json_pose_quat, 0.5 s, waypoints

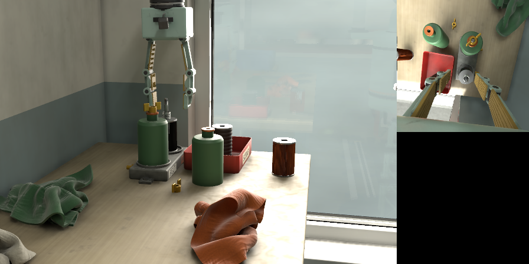R 424 763 177, -2 -2 -100, 1 100 -2, 80. Base. Camera -934 375 436, 95 22 -24, 22 -98 0
{"arm": {"position": [0.424, 0.763, 0.177], "rotation": [0.010, -0.003, -1.000, 0.009], "gripper": 0.080}, "base": [0.000, 0.000, 0.000]}

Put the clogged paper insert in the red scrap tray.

{"arm": {"position": [0.437, 0.775, 0.114], "rotation": [0.002, -0.004, -1.000, 0.000]}}
